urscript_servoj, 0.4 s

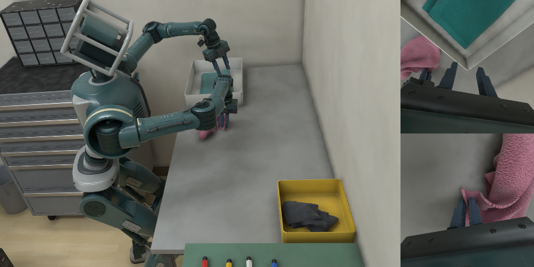R joints 87 -5 -96 65 -86 84 -4, 461 95 815, -7 2 -100, -96 28 7, 9. L joints 108 58 -95 99 -86 86 -26, 506 289 979, 24 -6 -97, 90 40 20, 40. Torso joints 301. Base. Camera 280 -1268 1769, 4 81 -58, 98 -14 -12
servoj([1.5164, -0.0878, -1.6806, 1.1329, -1.5008, 1.4619, -0.0736]) # right
rq_move(234) # right
servoj([1.8883, 1.0147, -1.6583, 1.7300, -1.4926, 1.5063, -0.4485]) # left
rq_move(162) # left
set_torso([0.301])
set_base([0.000, 0.000, 0.0000])

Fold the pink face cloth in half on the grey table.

servoj([1.5123, -0.0905, -1.6861, 1.1353, -1.5053, 1.4598, -0.0658]) # right
rq_move(254) # right
servoj([1.8882, 1.0136, -1.6583, 1.7274, -1.4920, 1.5068, -0.4500]) # left
set_base([0.000, 0.000, -0.0001])
